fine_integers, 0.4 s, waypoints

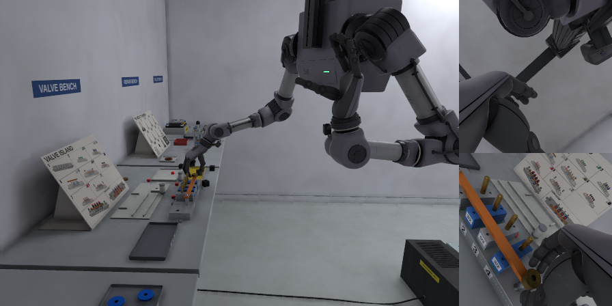R 394 -497 84, -1 -1 -100, 99 14 -1, 34, tips 15 22 124, 23 72 125, 5 71 126, -11 40 66, -27 38 59. L 244 277 573, 76 -18 62, 61 -13 -78, 96, tips 15 12 123, 26 -105 124, 5 -106 125, -16 -106 122, -40 -102 103. Base. Camera 635 948 545, -26 -93 -24, -96 27 1
39414,-49703,8392,-20647,-23656,259,3435,1492,2213,12421,2270,7158,12499,500,7137,12565,-1130,4001,6582,-2709,3780,5933,24395,27750,57308,-6351,8033,-16541,9600,1502,1201,12308,2592,-10548,12442,500,-10625,12529,-1612,-10634,12168,-3973,-10205,10317,0,0,0

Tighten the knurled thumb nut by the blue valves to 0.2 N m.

39469,-49760,8570,-10497,-29566,201,3541,1431,2127,12417,2265,7207,12489,500,7097,12563,-1153,4016,6511,-2710,3779,5941,24418,27735,57319,-6415,8089,-16510,9600,1500,1194,12310,2592,-10540,12445,500,-10616,12531,-1611,-10633,12168,-3972,-10200,10319,23,-4,-3
